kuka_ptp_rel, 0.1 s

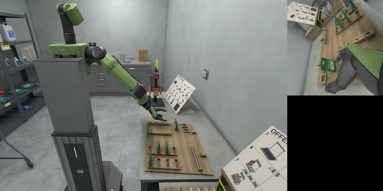R joints -35 48 90 -97 -121, 96 -632 951, 7 -96 -26, -90 5 -44, 50, tips 15 2 124, 15 91 125, 6 44 74, -10 40 66. Torso joints 875. Base. Camera -893 -468 1579, 91 1 -42, 2 -100 1

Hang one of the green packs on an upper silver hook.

PTP_REL {A1 -0.43, A2 -0.02, A3 -0.69, A4 0.23, A5 -3.28}
GRIP(49.8)
